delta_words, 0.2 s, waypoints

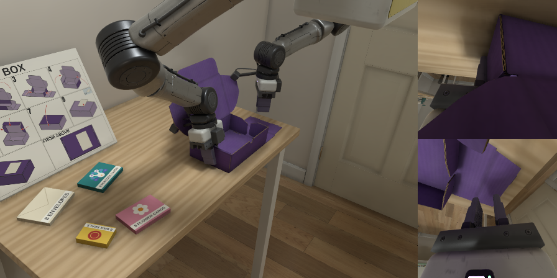R 202 525 1124, 0 100 0, 0 0 100, 24. L 34 587 891, 22 96 -15, 59 -1 81, 6. Base. Camera 1408, 2 51 86, 100 -5 0

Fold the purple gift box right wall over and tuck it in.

R right 13 down 8 away 15 cw 14 L right 4 down 7 near 3 tipnear 2 tipright 2 open 1 B500500500
